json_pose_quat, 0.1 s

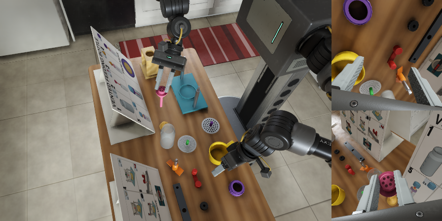R 596 125 265, 47 60 -65, 79 -61 0, 25. L 466 427 131, 32 -3 -95, 93 18 31, 77. Camera 791 629 983, -21 -49 -85, -94 33 4
{"right": {"position": [0.596, 0.125, 0.265], "rotation": [0.185, -0.815, -0.399, -0.378], "gripper": 0.025}, "left": {"position": [0.466, 0.427, 0.131], "rotation": [0.134, 0.635, 0.755, 0.094], "gripper": 0.077}}

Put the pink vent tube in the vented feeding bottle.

{"right": {"position": [0.596, 0.124, 0.265], "gripper": 0.000}, "left": {"position": [0.454, 0.443, 0.133], "rotation": [0.117, 0.574, 0.808, 0.071]}}
